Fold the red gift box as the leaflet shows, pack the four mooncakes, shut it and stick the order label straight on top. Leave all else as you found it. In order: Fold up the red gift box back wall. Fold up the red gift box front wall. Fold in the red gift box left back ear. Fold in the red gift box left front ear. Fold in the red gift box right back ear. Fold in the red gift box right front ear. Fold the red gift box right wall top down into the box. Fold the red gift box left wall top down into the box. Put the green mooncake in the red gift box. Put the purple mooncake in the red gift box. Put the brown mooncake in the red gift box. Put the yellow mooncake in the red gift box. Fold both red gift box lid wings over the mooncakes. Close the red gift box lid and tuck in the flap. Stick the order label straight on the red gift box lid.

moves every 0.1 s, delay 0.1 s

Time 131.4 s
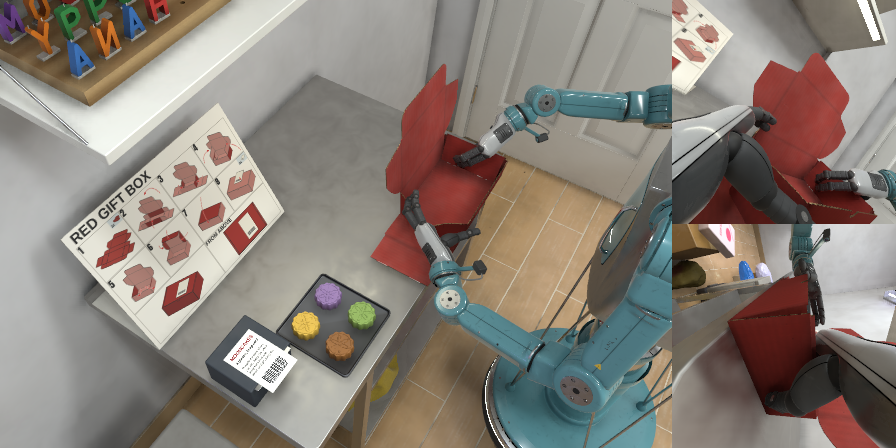C553 R578771509439576523447482417021t515529625i521565625m504565625e689735514 L560758457548506587584524452096t516531612i521376612m504376613e607747356

R500500500i500499500 L499506501
Ri500499501 L499506501
L499504501
L500502501
L500501500
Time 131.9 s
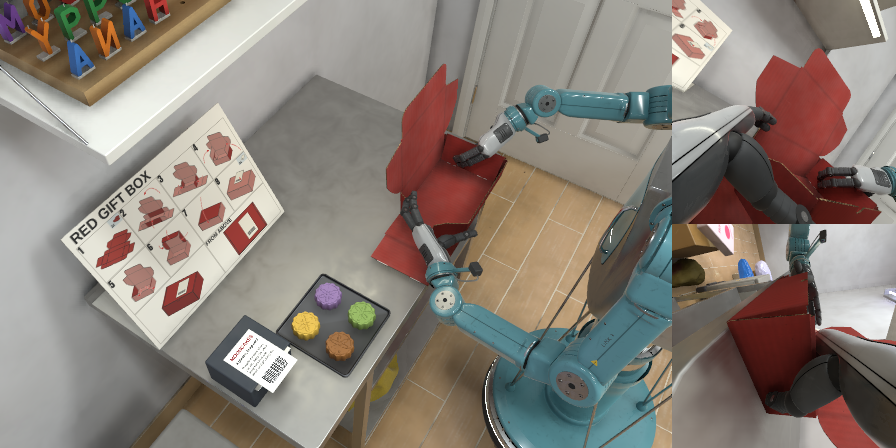C553 R578771509439576524446482418021t515529625i521565626m504565625e689735513 L559761458549507587584524451096t516531612i521376612m504376613e606747359

Rt500501499
L500500500
L501499501
Ri499498499 L502497503
L504498506500499500500
L505500507
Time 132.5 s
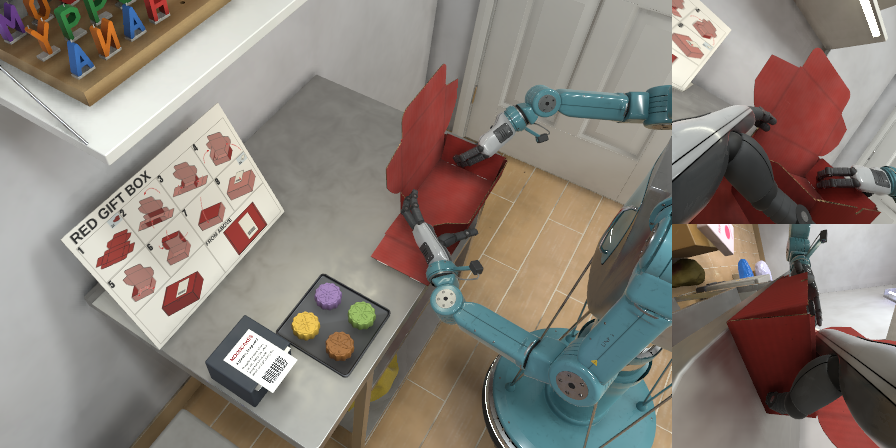C553 R578771509439576524446482418021t515529624i521565626m504565625e689735514 L560760459549507587584524451096t516531612i521376612m504376613e607747359

L504502506500499500500
L502503503
Rt501501500 L500503501
Ri501500500
Lt499500500
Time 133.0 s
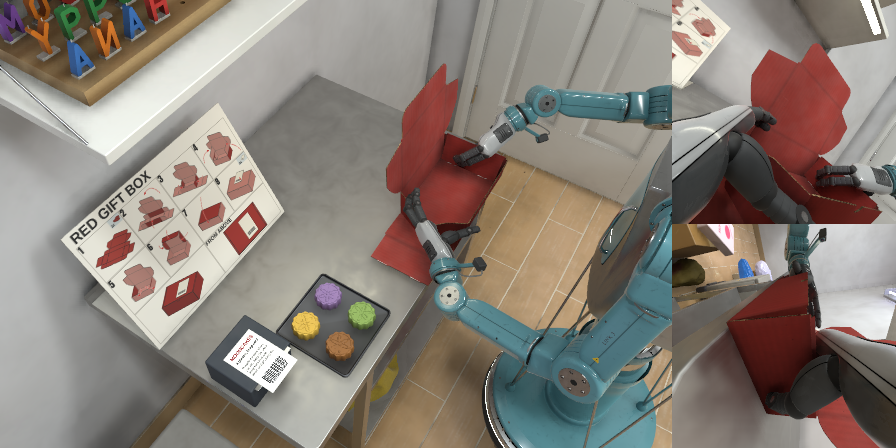C553 R578771509439576524446482418021t515529624i521564625m504565625e689735514 L561761461548507588584525452096t516531612i521376612m505376613e608748361

Lm499500500
Li500503502m499501501
L500501500499500498500i500507505m499505504
Rt500501501 L501501500498500496500
L501501500497500494500i500506504m499505504
L501502501497500494500m498505504
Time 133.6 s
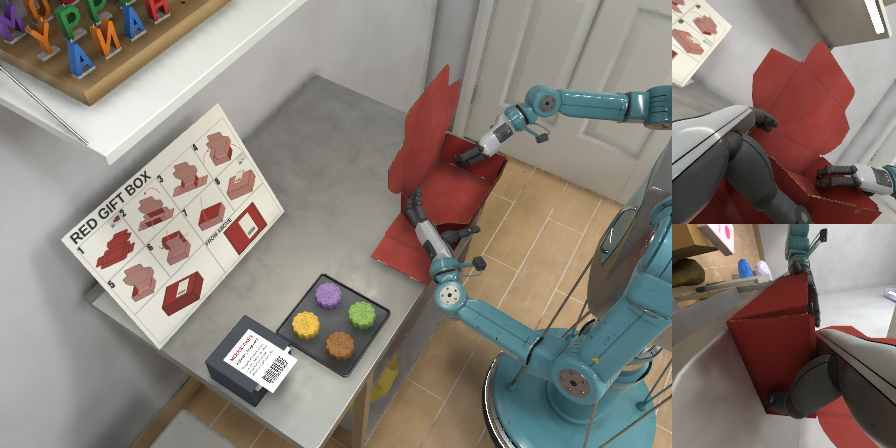C553 R578771509439576524446482418021t515529624i521565625m504565625e689735514 L561761461548507588585522452096t515531612i521381617m506379616e608748360

L500503501497500495500t500493504i500505502m498503501
Rt500501499 Lt501482509i499512504m497507501
L500504501t501470512i499520506m496510502
Ri499499500 Lt501476508
Rt500502499 Lt501487504i500509503m496508504
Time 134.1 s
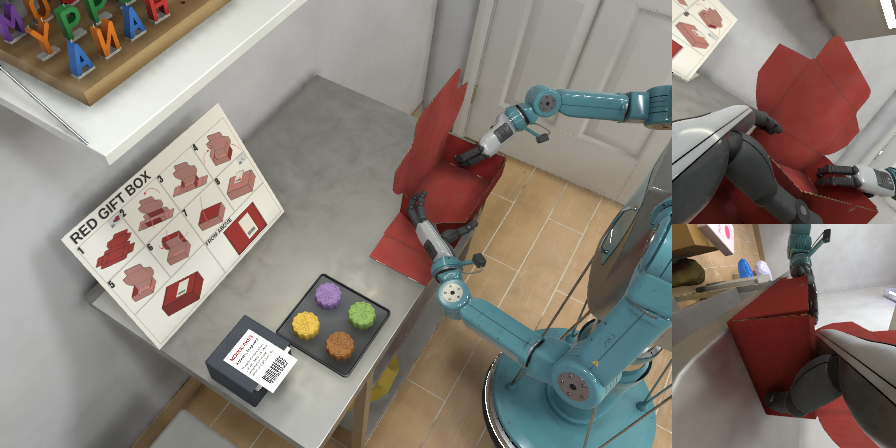C553 R578771509439576524446482418022t515528625i521565625m504565625e689735514 L561761461548507588586517452096t515515620i521396622m509386619e607747358

Lt500487503i500508504m496511506
L500503501t500494501i500502503m496509505
R500500500 Lt500497501i500499501m495507504
Lt500503500i500495499m495503502
Ri501499499 Lt501504499i500495499m495502501
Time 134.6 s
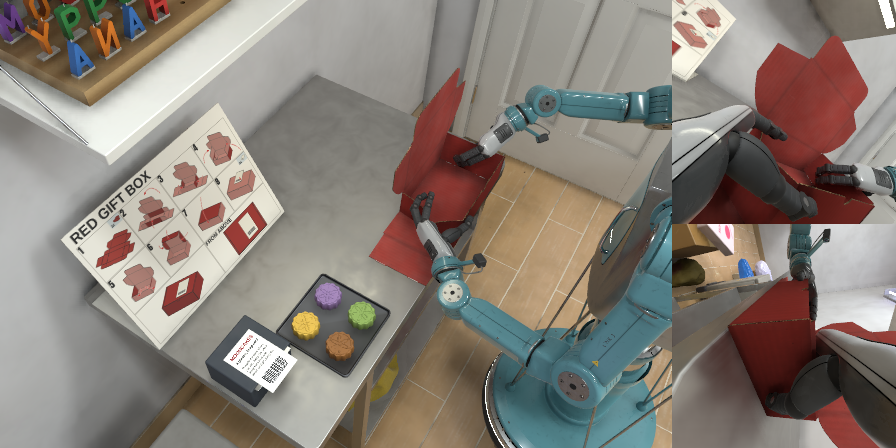C553 R578771509439576524446482418022t515528624i520565626m504565625e689735514 L561761461548507587586517451091t515506623i520406628m509394624e607747358

Rt501501500i501498499 Lt501505499i501493498
R500500501t501500500i500499500m500496500 Lt500500501i501500499m495507501
R500500502i500501500 Lt500506498i500485493m495492496
R500500504m500496500 Lt500499501i500502500m495506501
R500501504t501508498i500495499m500498499 Lt500496501i500503500
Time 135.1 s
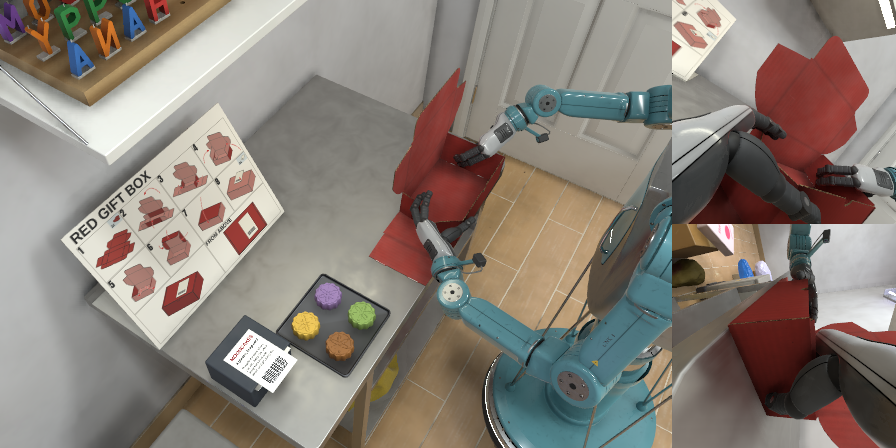C553 R578770509439576524446482418021t515528624i521565625m504563625e689735514 L561761461548507587586517451096t515513623i521400625m509393624e607747358

R500501504501499500500t502521493i499487496m501494497 Li500508502
R500501504t503531487i499480492m501490495
R500500503t503527488i499483493m501490496
R499499502t503523490m500492497 Lt501495502
R499499502
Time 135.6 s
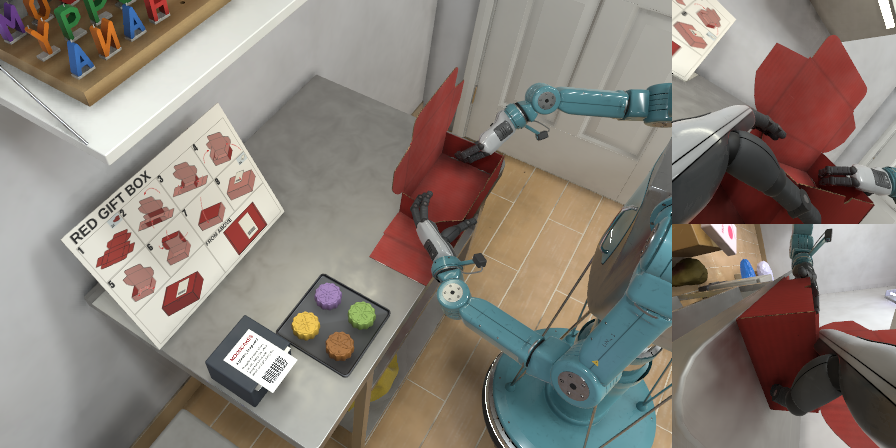C553 R578771511439575524446483417001t515540621i520555622m505557623e689734515 L561761461548507587586517451096t514515622i521403625m508395625e607747358

R499500503t503523490i500486495m500491497
Rt504523489i500485494m500489496
Rt504524489i499484493
R500500501i498483493m501487495
hold
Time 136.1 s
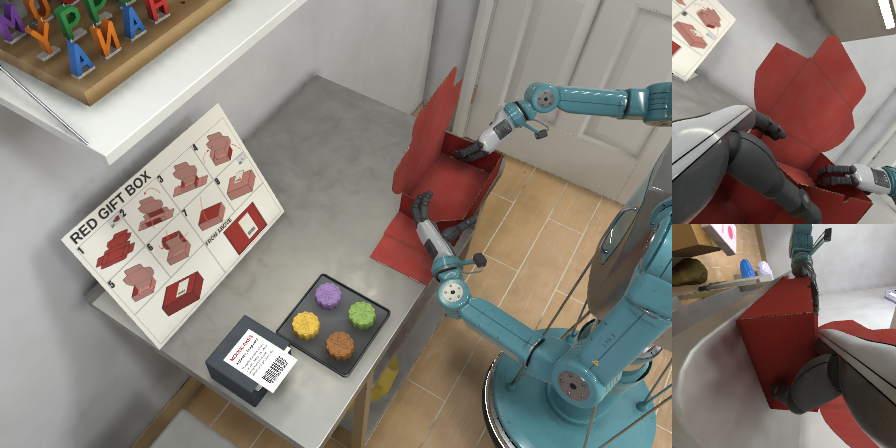C553 R578771512439575524447483417001t515540622i520555623m504557624e689734515 L562761461548507587586517452096t516512623i521403625m508396625e607747358

hold
Rt505526487i503483492 L500498497m498504500
L500491495t500502499i500497499m498501499
L501487494t499508497i500488496m498493497
L501486495t498512494i500481493m497485494
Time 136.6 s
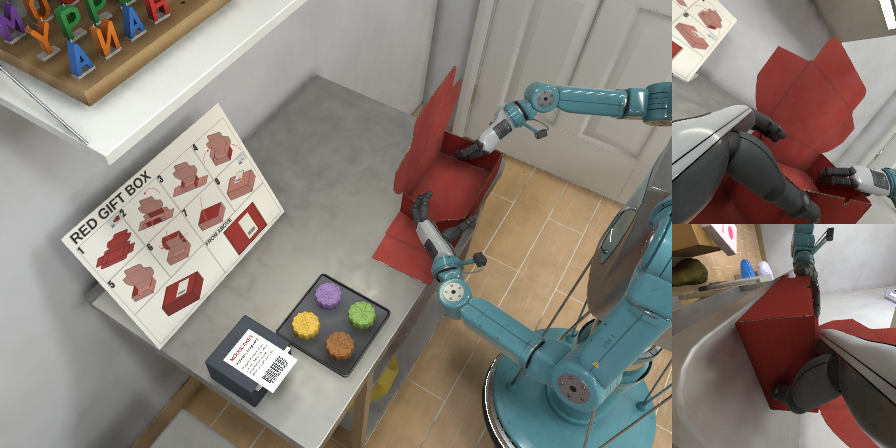C553 R578771512439575524447483417000t515540622i519554624m505556625e689734515 L561759460548507587586516452096t515511623i521401625m506398624e607747355

L501491497t500512494i500483493m498485495
Lt500507495m499491496
Lt501503497
hold
Rt503520492i501488495m500492496 L498499498t500499501i500505503m500503502
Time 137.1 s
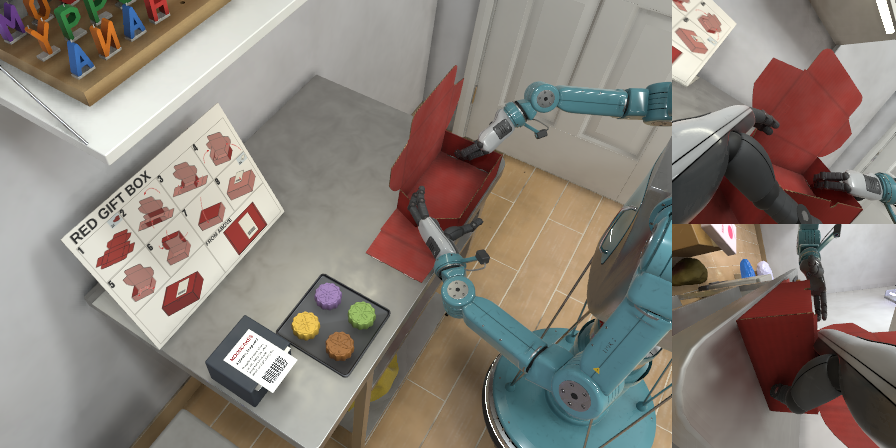C553 R578771512439575524446483417000t515540622i519554624m505556625e689734515 L562756459548507587586515451096t515524616i521382617m504382618e606746353

Rt501507498i501496499m500497499 L491498488t500493505i500510506m500509506e494497492
Rt500499500i500501500m500501500 L484498479t500489507i500513507m500512507e490494486
Ri499501500m500501500 L481499476496500501500t500490505i500514505m500513504e487492482
Rt500499499i499502499m500502499 L481501480491499502500t500492504i500506503m500511502e482488479
L482506488483499504500t500494502m500503501
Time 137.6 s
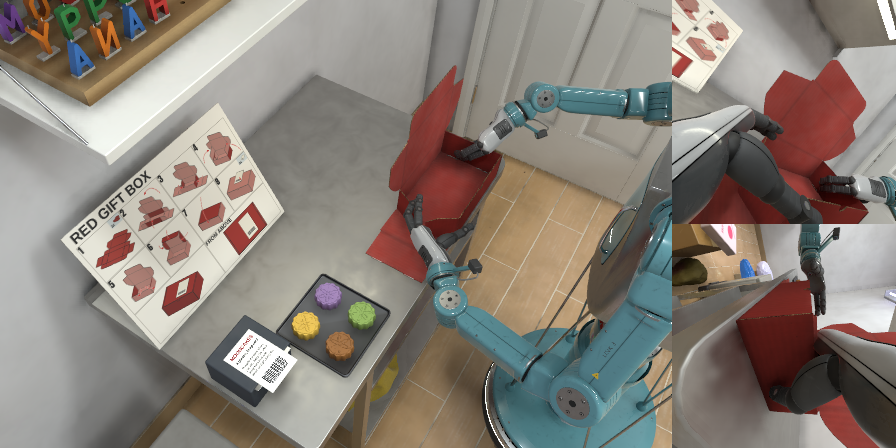C553 R578771512439575524447483417005t515537623i519556624m505558625e689734515 L556755451548509587586514451096t515515622i521395624m504394625e603744348

L484510495477498506500i500503500m500503500
Ri500499500 L486511498477498506500t500495501m500502500
Rt501498501i502503501m499500500 L488509498481498504500t500495501i500503501m500501500
Rt501503500i502500500m499499499 L490507498483499504500t500499500i500500501m500501500e465470492
Rt501508498i501497499m500497499 L495507502482500505500t501500500i500501500e488494504
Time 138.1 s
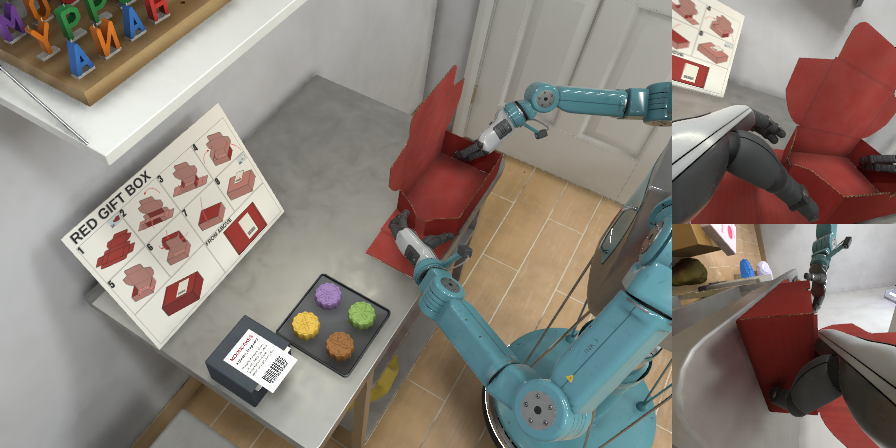C553 R578771512439575524446483417008t515536622i519559624m505559625e689734515 L548761448543543579587504450092t515507624i521401625m504400625e580728335

Rt501509498m500497499 L498509508479501506500t500495501i500506500m500503500
Rm500497499 L500510512476501508500t500488503i500509501m500505501
Rt500504499 L502509515474502509500t500500499i500497499m500499500
Rt500501499i500499500 L506508518479502508500t500504499m500498500
Rt499500500i500500501m500498500 L510504521489501505500i500494499
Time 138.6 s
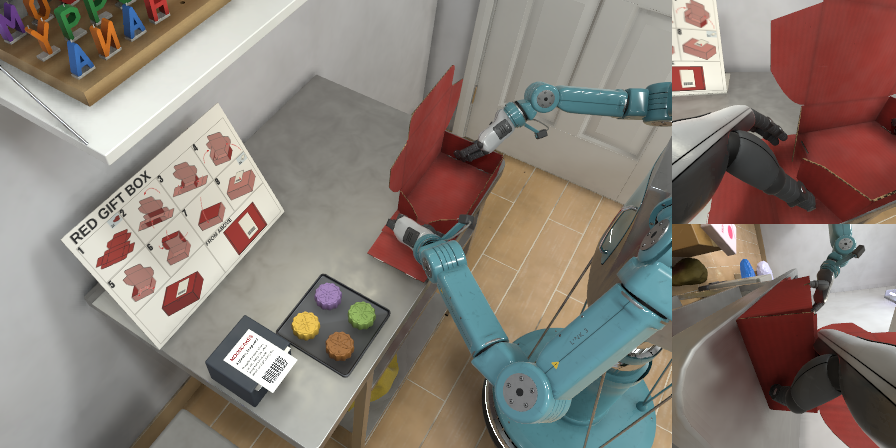C553 R578771512439575524446483417004t516539622i520557624m504559624e689734515 L547767451537575554586494449079t515499626i521407626m504403626e576730344

Rt499499501i501501501 L513501522
Rt499499501i501502501m500499500 L513500522
L514500522
Rt500501500 L514500523
Ri500501500m500500501 L514500523t502500500
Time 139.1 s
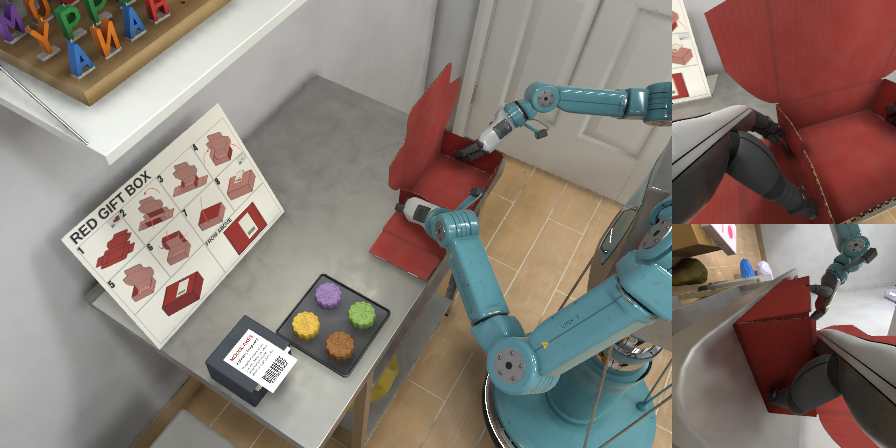C553 R578771512439575524446483417010t514533624i521559625m504559625e689734515 L554768463534582546585493449090t514506625i521401625m504401625e578735359

Rt501502499 L514500523
Ri500501500 L511500518i501500500
Rt501502499m500499499 L506500510
Rt501501500 Lt501501499
hold
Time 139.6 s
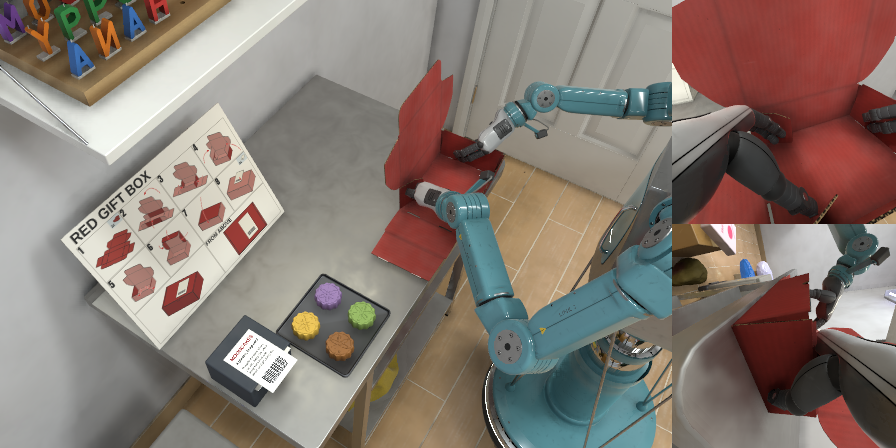C553 R578771512439575524447483417012t514533624i521560625m504559626e689734515 L559768472534582546585493448090t515505625i521401625m504401625e580737366

hold
Ri500501500
R500500501t501505499i500499500
R499500503500499500500t501510497i499496499m500498499 Lt500500501
R498500504t502512497i499494499m500497499
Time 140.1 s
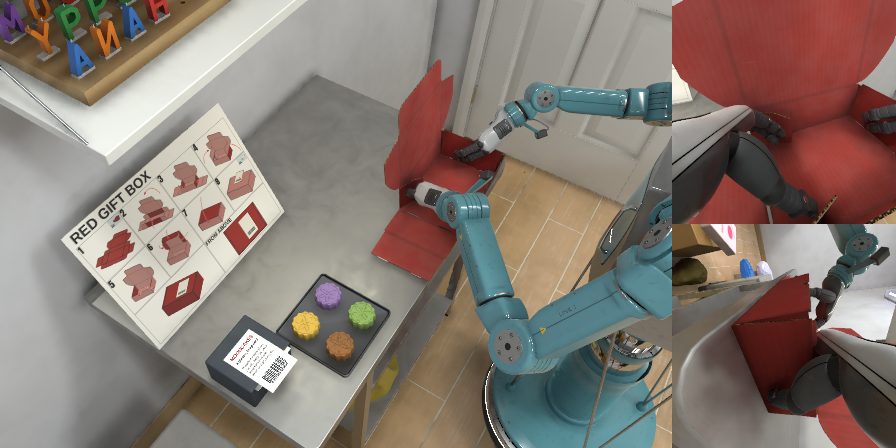C553 R578771512439575524447483417011t514534624i521560625m504559625e689734515 L559768472534582546585493448090t516506624i522401625m504401625e580737366

R498500504500499500500m500496498
R499500503499499500500t501506498i500497499m500496499
R499500504500499500500t500506498i500497498m500495498
R499501504500499500500i500497499 Lt499501499
R499505502
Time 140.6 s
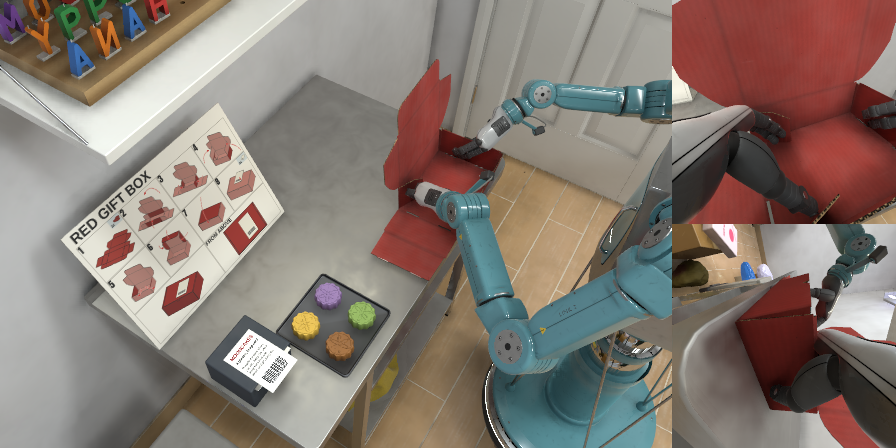C553 R577771514438576522448483416003t515539623i521556624m504558625e688733516 L559768472534582546585493448089t516505625i522401625m504401625e580737366

R499509500
R500512500m501496499
R501514500
R501517500 Lt500501500
R501519500 Lt500501500
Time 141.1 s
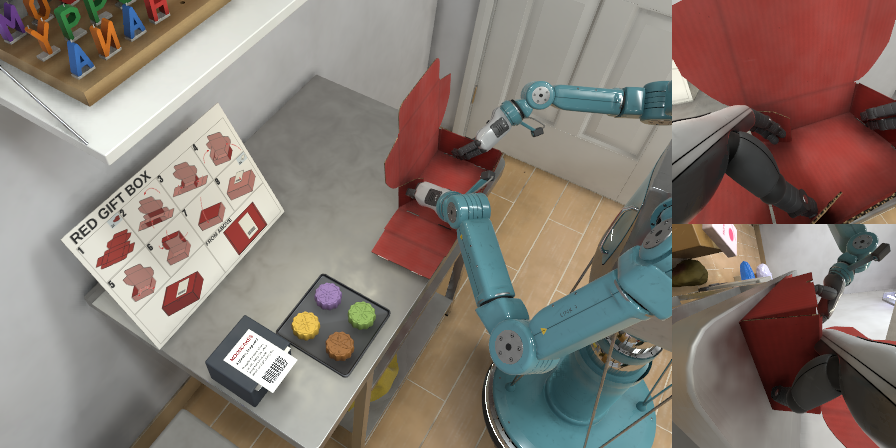C553 R577772515438575522448482416002t512539623i521555624m505557625e687734516 L559768472534582547585493448090t515506624i522401625m504401625e580737366

hold
hold
hold
hold
hold
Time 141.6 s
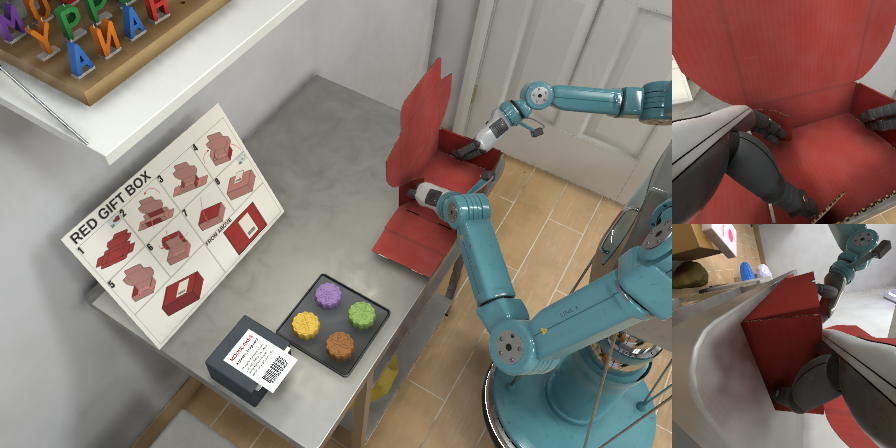C553 R577773515439576521448482417002t511539623i521555624m505557625e686734516 L559768472534582547585493448090t515506624i522401625m504401625e580737366

R501518500
R501520500 Lt501500500
R501521500
R501523500
hold
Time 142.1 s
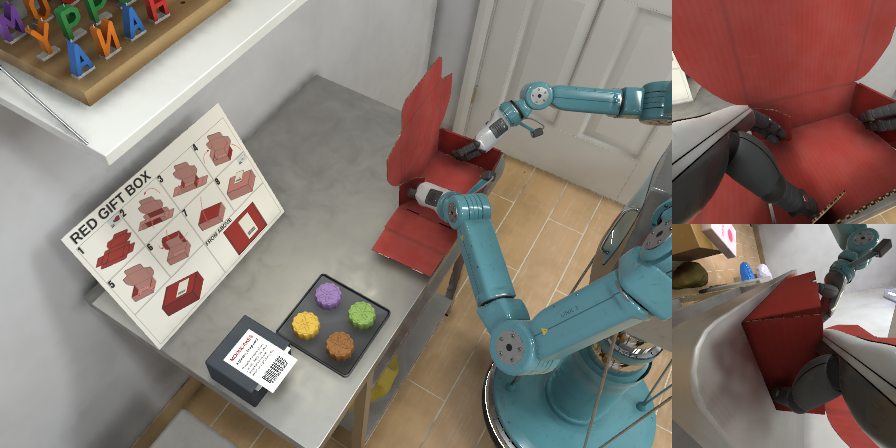C553 R577774515440577521448482417002t511539623i521555624m505557625e686734516 L559768472534582547585493448090t515506624i522401625m504401625e580737366

hold
hold
Lt500501500
hold
hold
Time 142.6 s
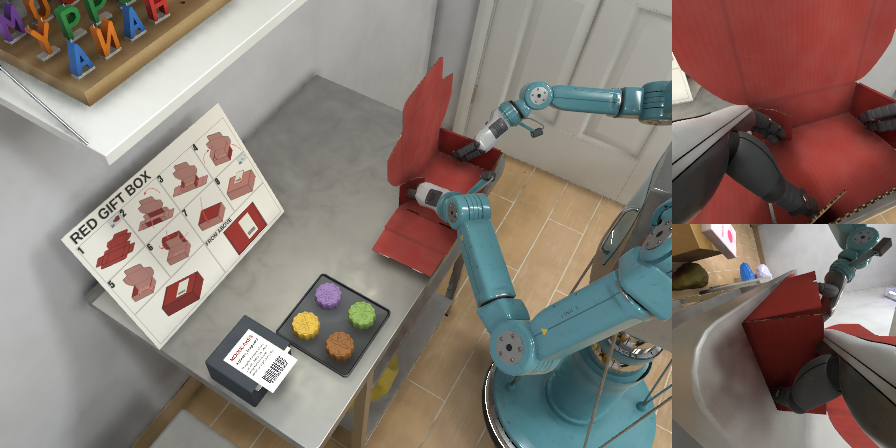C553 R577774515440577521447482417002t511539623i521555624m505557625e686734516 L559768472534582547585493448090t516506624i522401625m504401625e580737366

hold
R501515500t505508498i500497499
R501508500t505513496i500494498m500495498 Lt499500500
R500502500t505514495i500493497
R501496498t505514495i500492497m500493497 L500500499
R504496490502500503500 L501500492500501500500
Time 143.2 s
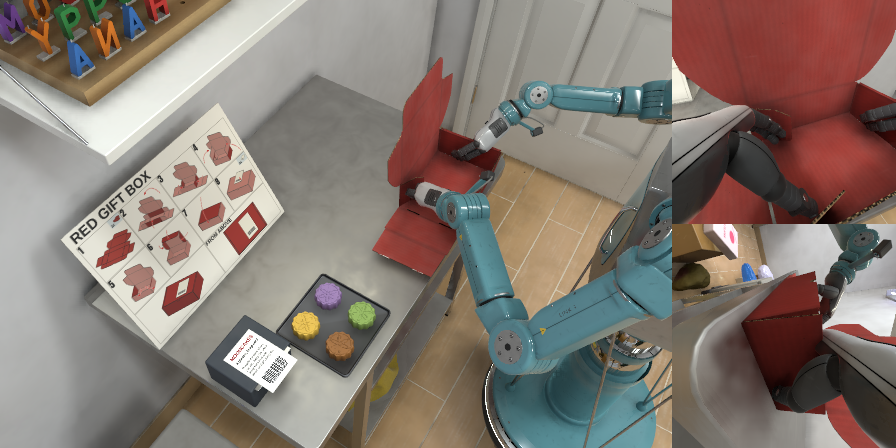C553 R577773515440577521448483416002t512539623i521555624m505557625e686734516 L559768472534582546585493448090t515506624i522401625m504401625e580738366

R506497482501501503500 L503500484500502500500
R507499477500502502500i499493497 L504500480500502500500
R507500477500502501500 L504500480500502500500
R508500478500502500500 L504501480500503500500
R507500480500502500500 L504501482t501500500
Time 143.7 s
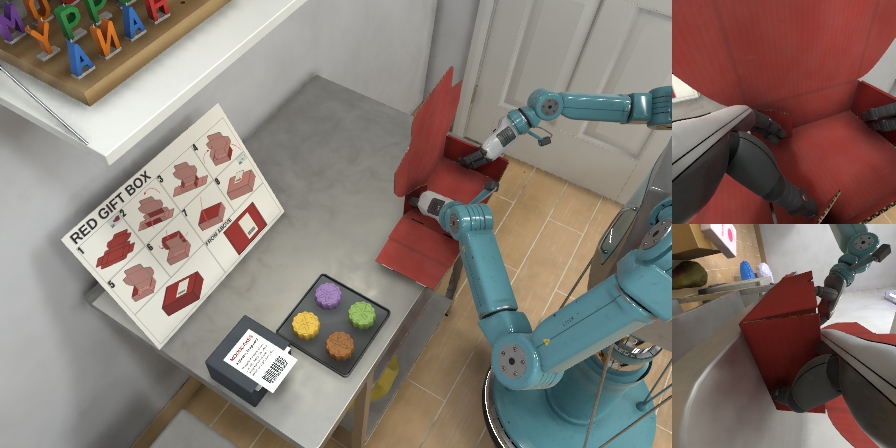C553 R580772506439575524446483417002t512539623i521554624m505557625e691736513 L560768464536582545584493446090t515506625i522401625m504401625e580737358

R504500487 L502501489
R502500495 L501500496
hold
Lm499499500
L499501499t500498500i500503500m500502500
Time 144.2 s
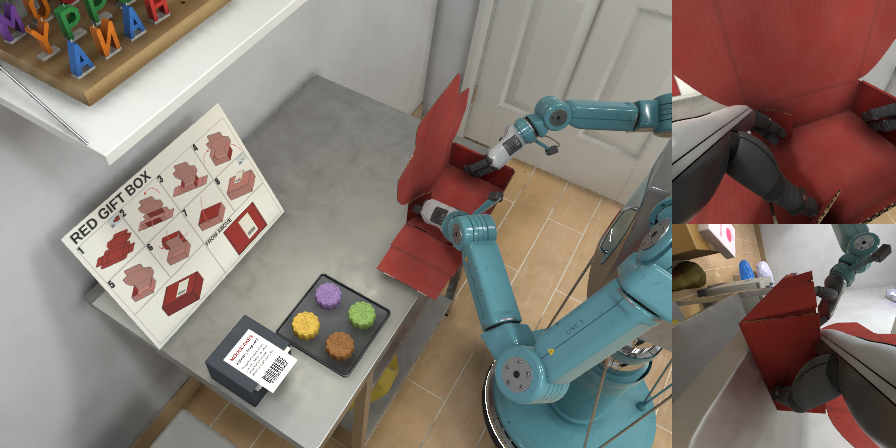C553 R582772501440575525445483419002t512539623i521554624m505557625e694738510 L562768459536582545583493445089t515505625i522401625m504401625e580735352

R500502500 L495501495t500492500i500508500m500508500
R500504500 L492501490t500489500i500512500m500511500
R500504499 L491501488499499499500t500490500i500511500m500512500
R500504499 L490501488t500490500i500511500m500512500
R500505500 L490501488500499500500t500490500i500511500m500512500e495492489
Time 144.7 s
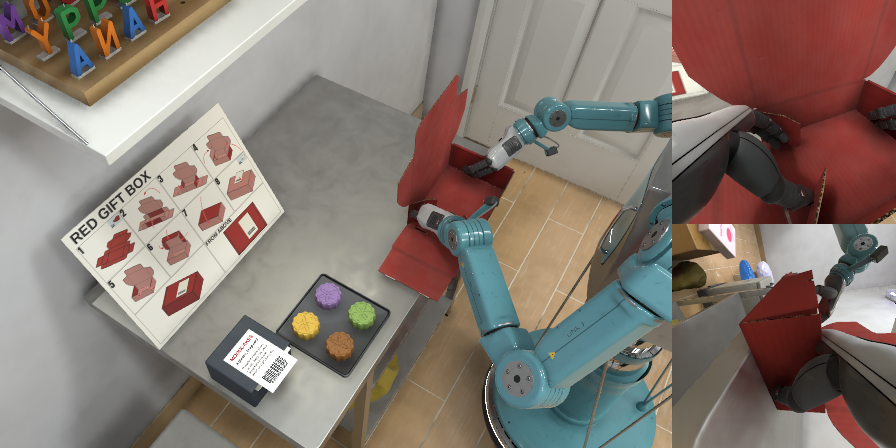C553 R582773501439575525445483419002t512539623i521554624m505557625e694738510 L559768456537582545583493445067t515495625i521413626m504412626e579734349

R500506500 L490501486500498500500t500491500i500512500m500512500
L486499478t500491500i500511500m500512500
R501506500 L483496467500500498500t500491500i500506500m500506500
L486489455500502492500t500501500i500502500m500501500
L493484445499504486500t500493499i499507499m500504499
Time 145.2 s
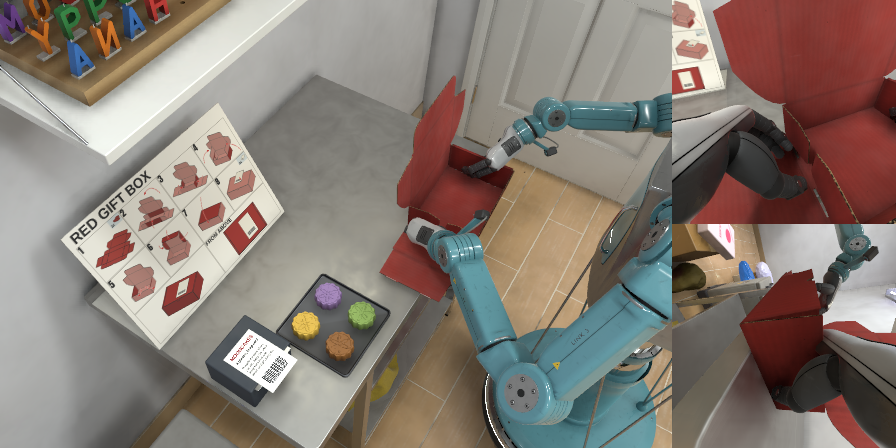C553 R582773501440576525444482419001t512539623i521554624m505557625e693737510 L551767442538581545584490446035t515479625i521430626m504430626e575724335

R501505500501500501500 L502485441498503483500t500497500i500502500m500502500
L509489441497502482500t500496499i500502499
L515494441496502482500t500491498i500504499m500503499
L516500444495501483500t500498500i500498500m500500499
L514519458497501489500m500499500
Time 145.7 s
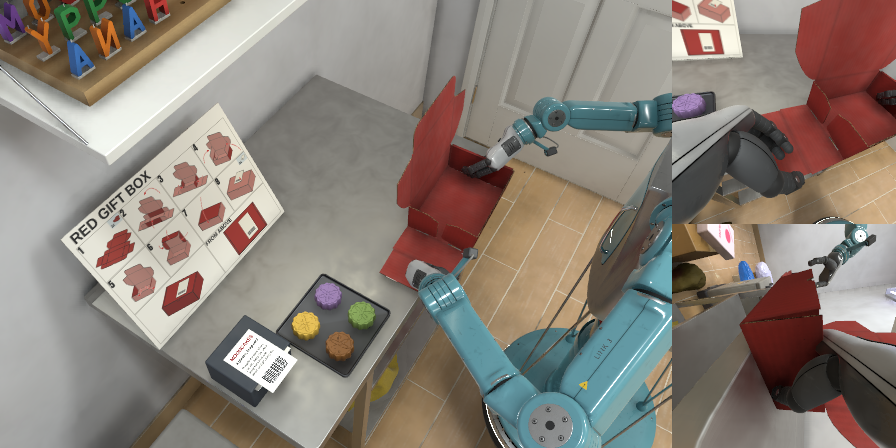C553 R582773501440576524444482419001t512539623i521554624m505557625e693737510 L555761413560569540576466444026t515475624i521434625m504432625e575702316

L510536474
L506529487
L502511496
L500501500499500500500
hold
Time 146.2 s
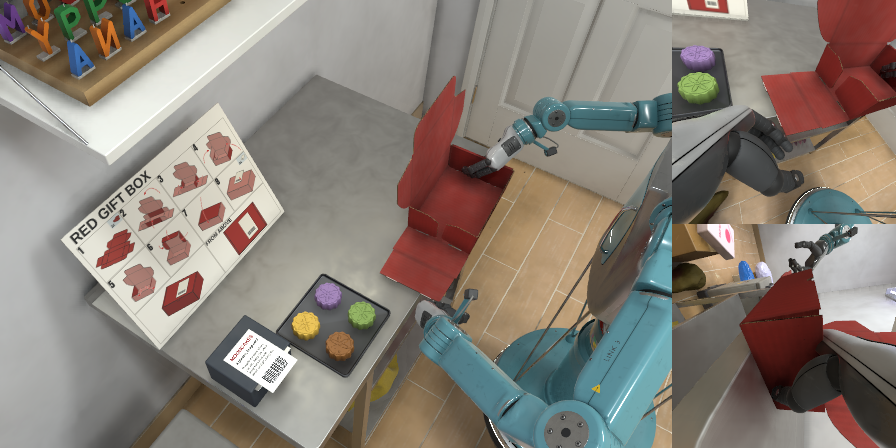C553 R582773501440576525444482419001t512539623i521554624m505557625e693737510 L559771400567564538572458445028t515474624i521432625m504431625e577698312

Rt504515495i499494498 L500500500
L501501500500499499500
R501506500 L501505501502491495500
L502509503504482491500
L503511503504479489500
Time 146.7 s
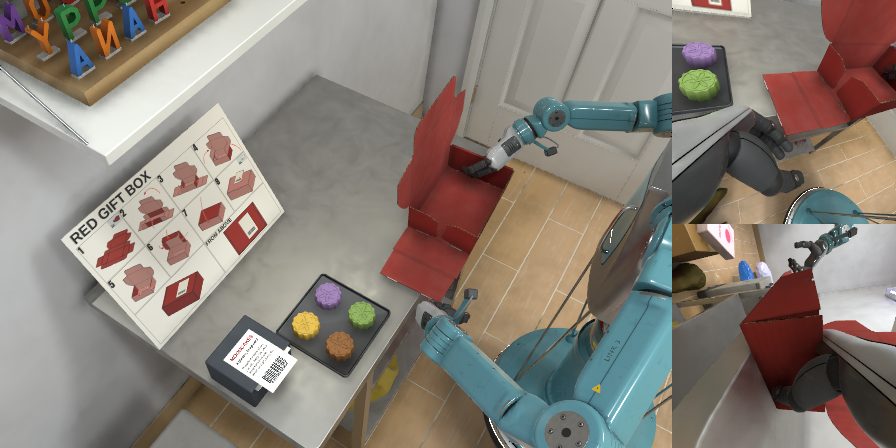C553 R582773501440576524444482419001t512540623i521555624m505557625e693737510 L560772401567562542573456448028t515474624i521431625m504431625e578698312

R501507500 L504512503504478489500
L504512503504478490500
L504510504505478490500
L501507508506478490500
R501507500 L499504511506479491500
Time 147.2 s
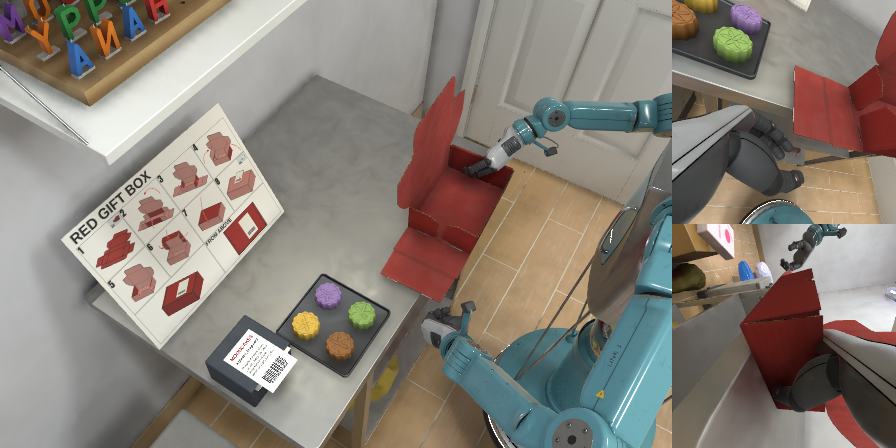C553 R582773501440576524444482419001t511540623i521555624m504557625e693737510 L561777403554545571579444476028t515475624i521431625m504431625e582701310

L499501514507480492500
L499500515507480492500
R501507500 L498501513507478492500
L496501512507477492500
L496493508505483494500
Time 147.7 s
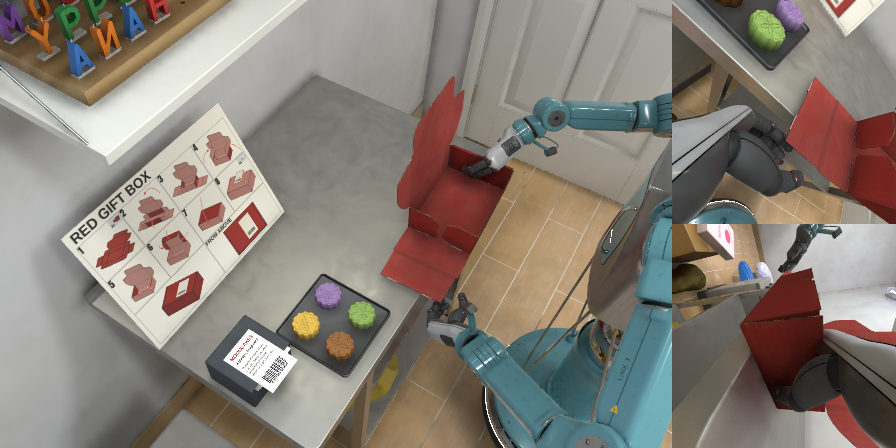C553 R582773501440577524444482419001t511540623i521555624m504557625e693737510 L560777411528527592574433497028t515475624i521431625m504431625e595714310

L498481504
L497481503499507503500
L496488504498520508500
L495494503497524511500
L494497500496521510500e444461505
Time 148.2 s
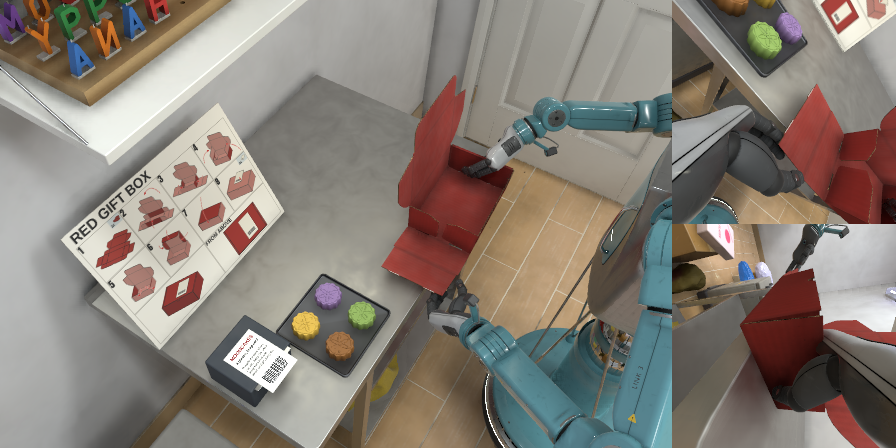C553 R582773501440576524444482419001t512540623i521555624m504557625e693737510 L559770415527524593574433496028t515475624i521431625m504431625e597715311

L494497499496519509500e468479507
L493496501496522510500e487497507
L495495503497526513500
L497496504502522520500i500501500
L500499503509515528500
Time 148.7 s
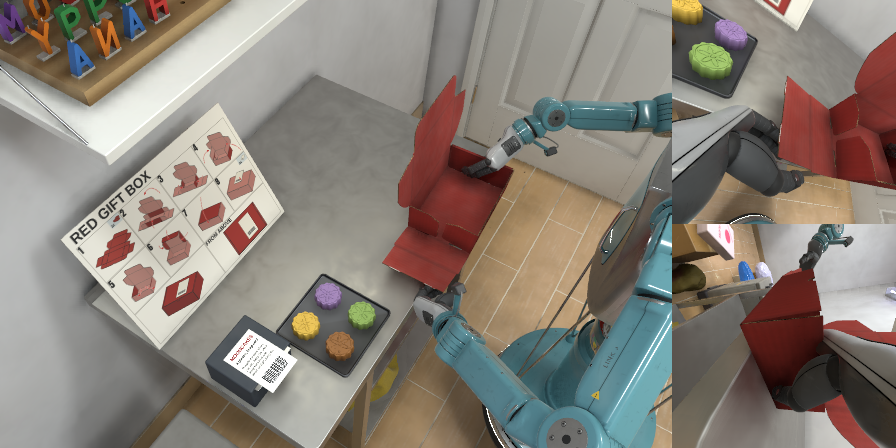C553 R582773501440577524444482419001t512540623i521555624m504557625e693737510 L556768414557540571579451464028t515475624i521431625m504431625e582708314

L502502501513510532500
L502503500514509534500
L500499502511512533500
L498493504508515532500
L496487508505519532500
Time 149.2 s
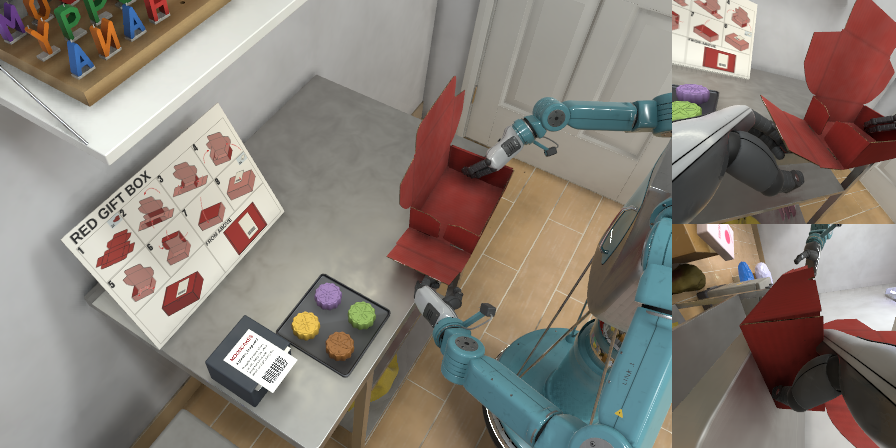C553 R582773500440576524444482419001t511540623i521555624m504557625e693737510 L557769415546554571582504444028t515475624i521432625m504431625e598722316

Rt503514495i500493497 L495482512502521531500i500500501
L495478517500523530500
L495476520499524529500
L497476525497525527500
L499478529496526526500
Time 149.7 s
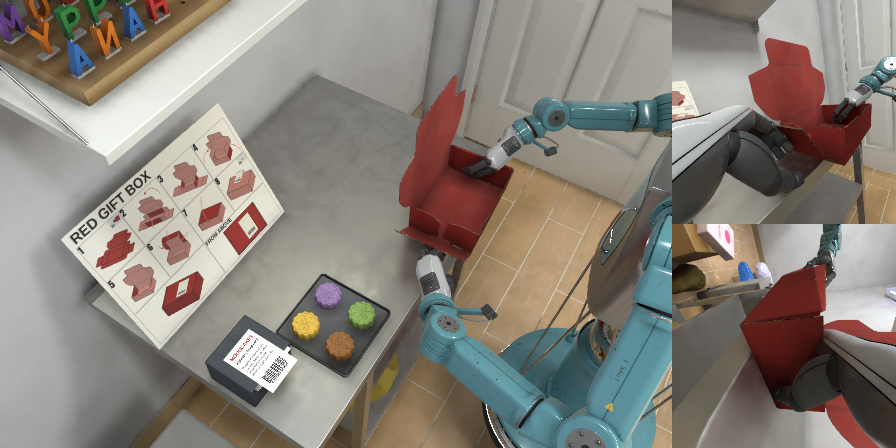C553 R582773501440576524444482419001t511540623i521555624m504557625e693737510 L554760422535574557540544419028t515475624i521432626m504431625e593727323

L500482532496526523500i500499499
L502485532496525520500
L504488532496523517500
L505491531496522516500
L507496529498515517500
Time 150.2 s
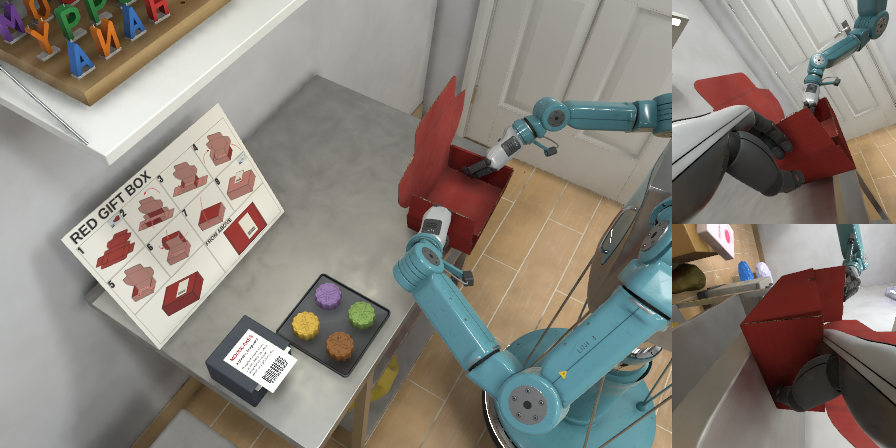C553 R582773501440577524444482419001t511540623i521555624m504557625e693737510 L554751437523590537480542411028t515475624i521432625m504432625e574725340

L508501527501507521500
L509506523505502525500
L507510520507499527500
L505515517511496527500
L502519514513494526500i500497501
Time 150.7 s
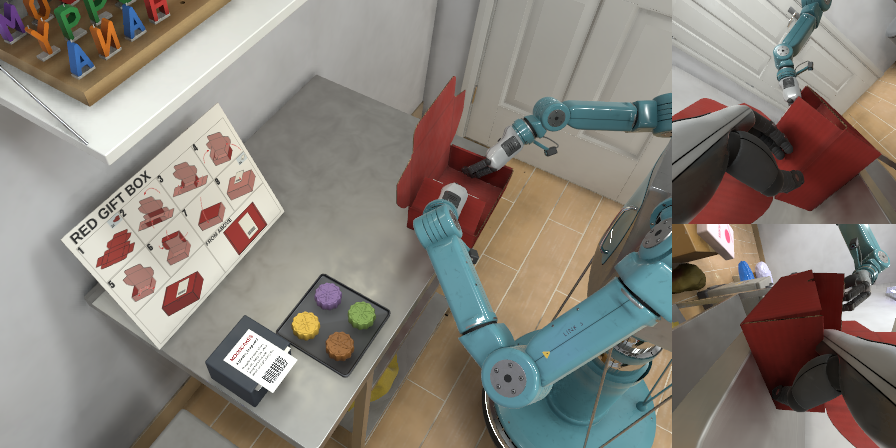C553 R582773501441577524444482419001t511539623i521554624m504557625e693737510 L557752450489592538453529417027t515475624i521434624m504432625e572727348

L500520508510494520500
L497518504505496513500i500498501
L496518503502498509500
L495519502501498507500
L496519501499499505500
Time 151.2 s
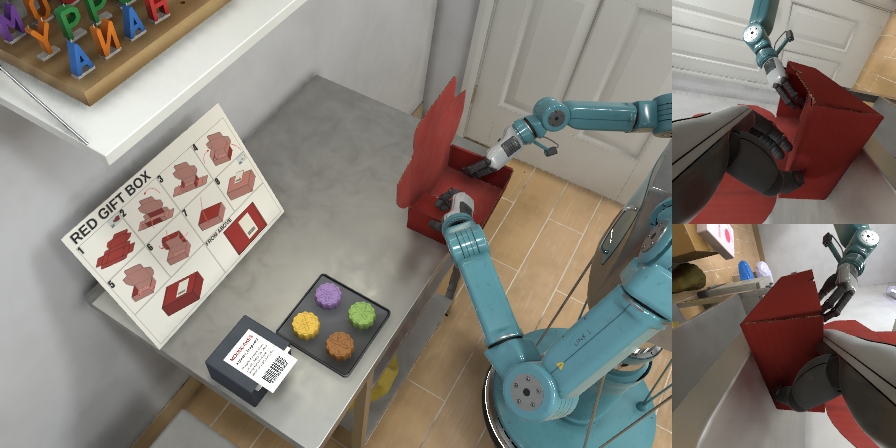C553 R582773501441577525444482419001t511539623i521554624m504557625e693738510 L555761455457576549450525417030t515476625i521430626m504431625e583734345

L496518501497500503500
L495516501496500502500i501502500
L496516501496500502500
L497511500497500502500
Li500502499
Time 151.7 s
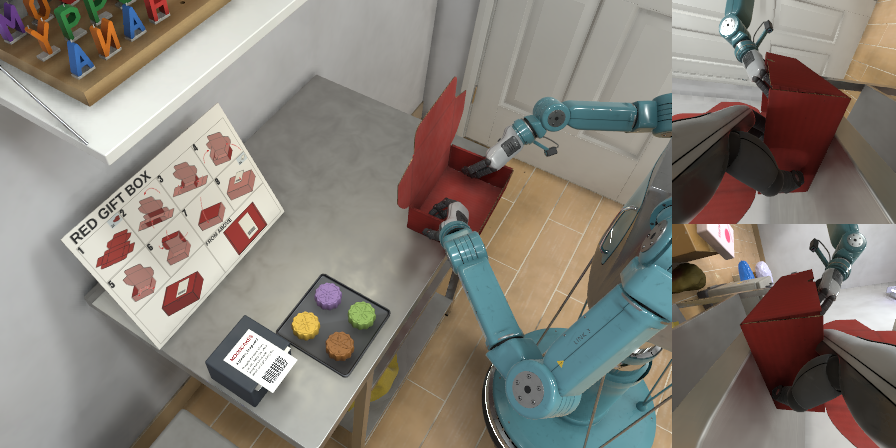C553 R582773501441577525444482419001t511539623i521554624m504557625e693738510 L553770456453576545449519416029t515475625i522430626m504431625e583735347

hold
Li499502499
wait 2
Li500502500
hold
L499501501
hold
Rt504515494i499494498 Li500502500
L499500500
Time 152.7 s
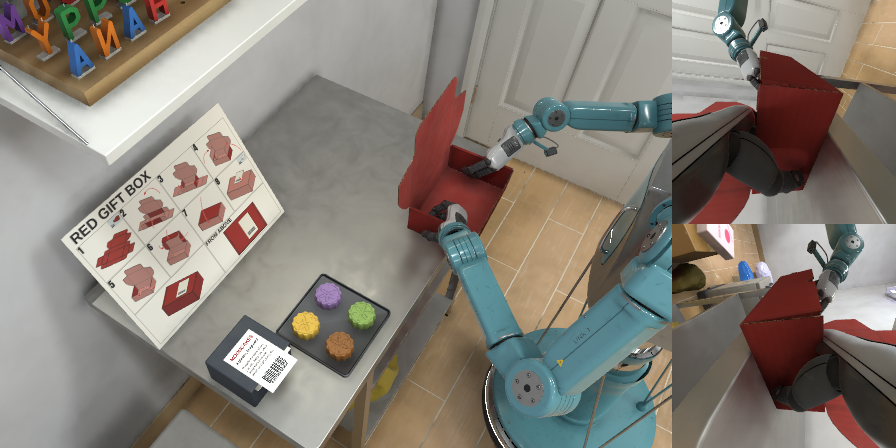C553 R582773501441577524444482419001t511540623i521555624m504557625e693738510 L553771456452576544449517416028t515475625i521432626m504431625e583736347

Lt500495500i500501500m500504500
L499501499i500500499m500505500
L498501499t500495500i500500499m500505500
L498501498t500498499i500502499m500501499
Lt501485495i499511498m500505498
L499501498t503474490i499518495m500509496
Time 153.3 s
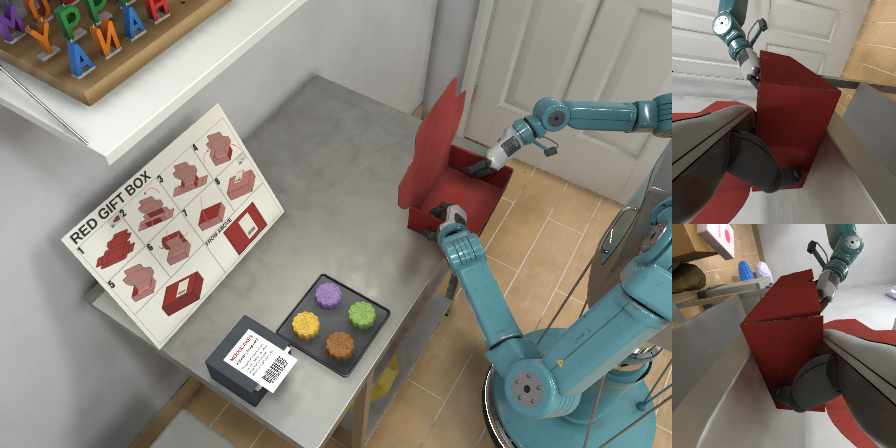C553 R582773501441577524444482419001t511540623i521555624m504557625e693738510 L552771455452576544449517416021t515469624i521433625m504435625e583735347

L499501498t504470487i499520493m500511496
L499501499
L499501499t503472487i499519493m501510496
L499501499m501510496
Lt503474488
